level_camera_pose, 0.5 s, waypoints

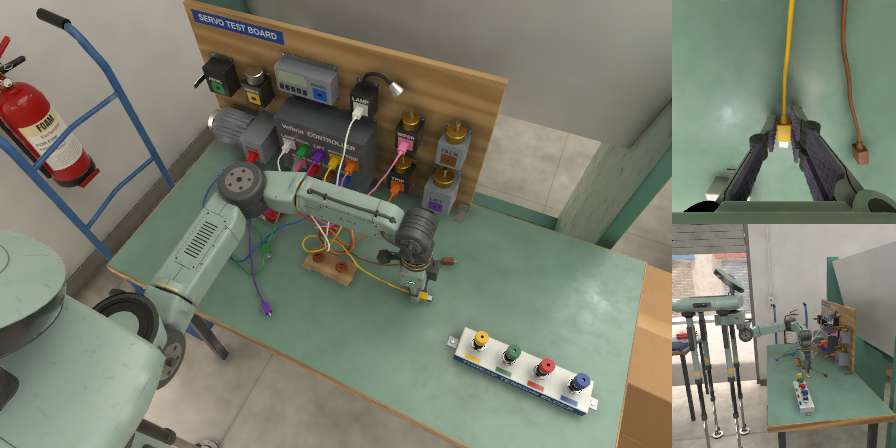R 126 987 473, 8 100 -3, 35 0 94, 17. Base. Camera 1008, -5 83 56, 100 6 0
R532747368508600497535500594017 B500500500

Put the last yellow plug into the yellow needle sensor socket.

R520708367509600498517501599000
